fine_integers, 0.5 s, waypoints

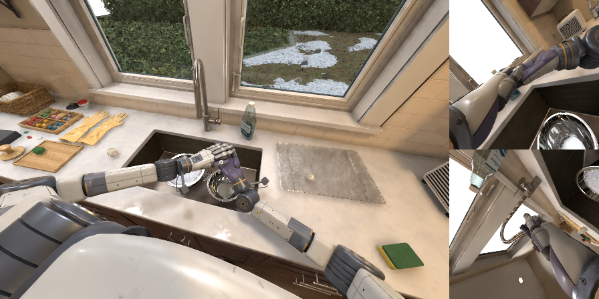R 501 169 1126, 30 36 88, 56 68 -47, 30, tips 56 104 74, 27 143 97, 4 154 101, -18 145 98, -40 123 85. L 473 201 1004, 46 -37 -81, -62 51 -59, 31, tips 56 -104 75, 27 -144 97, 4 -156 99, -17 -144 98, -40 -123 86. Base. Head 22 48. Camera 125 30 1548, 62 25 -74, 38 -93 0
50078,16900,112636,-4699,1694,-6712,2954,5561,10400,7433,2669,14322,9669,439,15386,10144,-1766,14471,9766,-3983,12289,8549,47251,20137,100385,-11809,24899,-8156,3125,5621,-10363,7457,2723,-14359,9669,437,-15615,9883,-1738,-14440,9802,-3969,-12283,8568,0,0,0,3854,8389

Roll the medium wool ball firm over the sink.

49945,16880,112797,-4688,1702,-6707,2887,5563,10422,7447,2662,14325,9664,433,15336,10208,-1756,14467,9772,-3983,12210,8512,44076,16718,100344,-11825,24917,-8130,2908,5593,-10383,7474,2677,-14305,9668,441,-15114,10404,-1688,-14484,9723,-3972,-12287,8584,7,20,-1,3849,8389
